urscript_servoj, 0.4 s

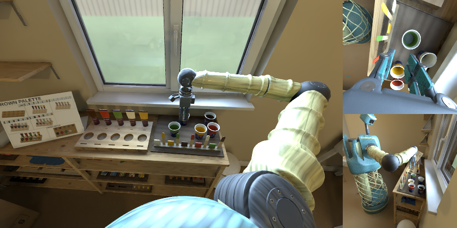R joints 112 86 71 128 93 91 -7, 524 -440 232, 1 0 -100, 76 -65 1, 36. Torso joints 666. Base. Head -37 42. Camera 118 -51 741, 60 -44 -67, -60 -80 0
servoj([1.9590, 1.4964, 1.2370, 2.2417, 1.6207, 1.5846, -0.1208])
rq_move(173)
set_torso([0.666])
set_base([0.000, 0.000, 0.0000])
set_head([-0.6392, 0.7325])

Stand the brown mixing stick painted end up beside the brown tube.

servoj([1.9631, 1.7404, 1.2844, 2.3450, 1.5968, 1.6869, -0.2381])
set_torso([0.668])
set_base([0.000, 0.000, -0.0001])
